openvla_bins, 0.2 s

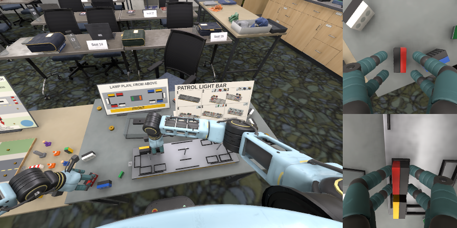R -71 173 663, 0 61 79, 19 77 -60, 20, tips 19 -17 130, 19 19 131, -19 18 131, -19 -18 131. L -382 285 561, 7 39 92, 96 23 -17, 39, tips 19 28 130, 19 -28 131, -19 -28 131, -19 27 131. Base. Camera 1535, 0 -61 -79

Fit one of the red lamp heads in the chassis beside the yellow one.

128 128 128 128 128 128 12 128 128 128 128 128 128 128 128 128 128 128 128 128 133 134 128 128 128 89 128 128 128 128 128 128 128 128 128 128 128 128 128 128 128
